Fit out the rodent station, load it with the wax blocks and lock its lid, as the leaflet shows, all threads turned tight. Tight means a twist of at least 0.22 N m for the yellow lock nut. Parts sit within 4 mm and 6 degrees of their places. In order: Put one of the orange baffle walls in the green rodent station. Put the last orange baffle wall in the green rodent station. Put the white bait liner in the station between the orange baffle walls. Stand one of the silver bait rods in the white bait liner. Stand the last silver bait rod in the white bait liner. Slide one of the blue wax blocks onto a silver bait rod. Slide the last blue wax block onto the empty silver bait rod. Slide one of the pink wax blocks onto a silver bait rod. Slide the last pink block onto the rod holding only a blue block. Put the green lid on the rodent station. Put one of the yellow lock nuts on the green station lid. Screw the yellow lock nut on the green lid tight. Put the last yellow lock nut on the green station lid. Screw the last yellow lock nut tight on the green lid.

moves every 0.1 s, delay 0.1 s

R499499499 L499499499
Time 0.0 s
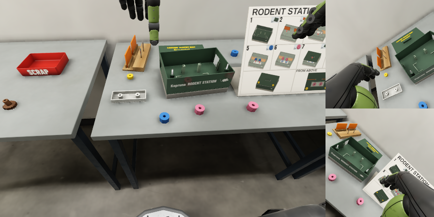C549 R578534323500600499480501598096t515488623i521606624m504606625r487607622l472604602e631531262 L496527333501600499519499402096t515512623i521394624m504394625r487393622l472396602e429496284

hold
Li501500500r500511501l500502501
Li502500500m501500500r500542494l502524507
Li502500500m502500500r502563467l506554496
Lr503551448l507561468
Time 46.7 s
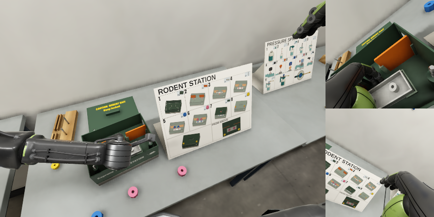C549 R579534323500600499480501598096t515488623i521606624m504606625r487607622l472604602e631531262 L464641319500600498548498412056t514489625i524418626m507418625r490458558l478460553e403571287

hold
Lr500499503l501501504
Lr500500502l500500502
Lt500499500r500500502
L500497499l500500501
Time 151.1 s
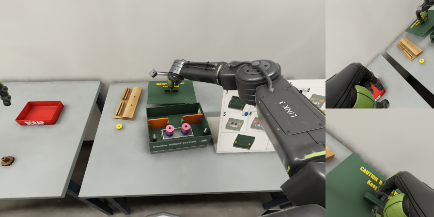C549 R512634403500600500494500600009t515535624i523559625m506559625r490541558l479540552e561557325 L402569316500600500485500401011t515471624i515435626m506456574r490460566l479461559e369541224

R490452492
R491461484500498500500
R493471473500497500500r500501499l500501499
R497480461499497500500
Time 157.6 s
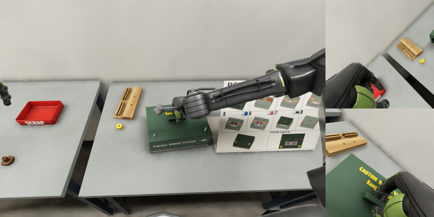C549 R516624347498600501484499599011t515534624i523561625m506561625r490543556l478542551e592543317 L402569316500600500485500401011t515471624i515435626m506456574r490460566l479461559e369541225

Rt500483500i500515500m500515500r500499502l500498504
Rt500481500i501512500m500513500r500498506l500499503
Rt500481500r500499504l501498506
Rt500486500r500499503l501500503
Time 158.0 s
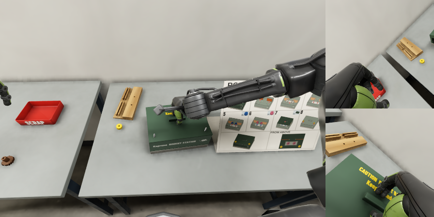C549 R516624347498600501484499599038t515521623i523574625m506574625r490541560l478541554e592543317 L402569316500600500485500401011t515471624i515435626m506456574r490460566l479461559e369541225

Rt500490501r500500502l500500503
Rt500494501l500500502
Rt500497501r500500502
Rt500499501r500500502
R501500499t500501501r500500502l500500501
Rt501502501i500501501r500500502
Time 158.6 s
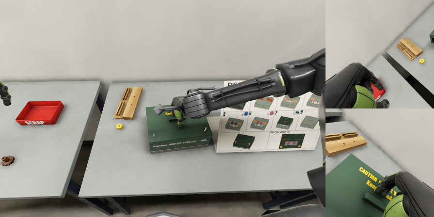C549 R516623347498600501484499599048t515512624i524574625m506575625r490541564l478540558e592543317 L402569316500600500485500401011t515471624i515435626m506456574r490460566l479461559e369541225

R501498499t501503500
R501495499t501504500r500499501l501499501
R501488499t500504500
R500482499t500504500
R492479498500499500500e493485502
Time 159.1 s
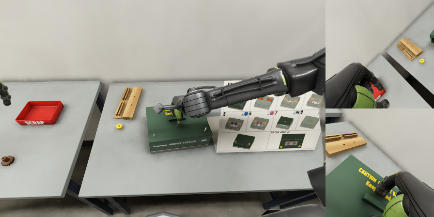C549 R516621347498600501484499599044t516516625i524575626m506575625r490540566l479539560e592542317 L402569316500600500485500401011t515471624i515435626m506456574r490460566l479461559e369541225

R482479497500498500500
R467480496500495500500
R456482496500492500500t499500500
R449486498500490500500e460491513
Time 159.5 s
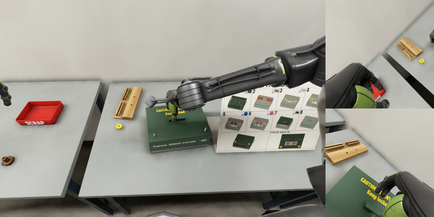C549 R508613346498600501481499598042t516518625i524575626m506575625r490540566l479539560e587537319 L402569316500600500485500401011t515471624i515435626m506456574r490460566l479461559e368541225

R448491499500488500500
R448499502500488500500
R450508506500488500500
R454518511500487500500e459513506
